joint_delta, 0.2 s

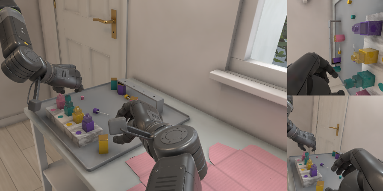R joints 57 78 -54 114 147 -38 -41, 430 -185 159, -8 71 -70, 66 57 50, 36, tips 15 21 124, 21 72 125, 4 72 125, -12 73 122, -28 75 109. L joints 118 23 -115 129 46 -100 67, 465 134 123, 31 66 -68, -91 42 -1, 17, tips 15 -25 124, 15 -69 126, 6 -43 74, -10 -41 65, -22 -40 58. Torso joints 186. Base. Camera 149 -551 472, 62 65 -44, 74 -68 5

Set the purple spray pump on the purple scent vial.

R502501501501500499502501t500500500i500500500m500500500r500500500l500500500 L502542533462548550508501t500500500i500500500m500500500r500501501l500501501 T499 B500500500
